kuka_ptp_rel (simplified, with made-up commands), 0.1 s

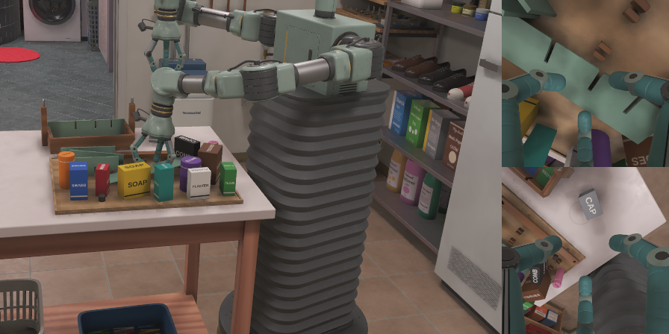R joints 93 57 -69 118 -132 141 9, 409 -290 1138, 0 0 -100, -100 -1 0, 61, tips 0 -38 146, 34 19 147, -34 19 147. L joints 85 4 -100 70 -123 88 -89, 577 -34 929, 12 -3 -99, -65 -75 -5, 54, tips 0 37 140, 28 -16 139, -31 -19 140. Torso joints 432. Base. Camera 1405 1550 1648, -55 -75 -37, -82 57 8

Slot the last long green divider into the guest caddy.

L: GRIP(39.3)
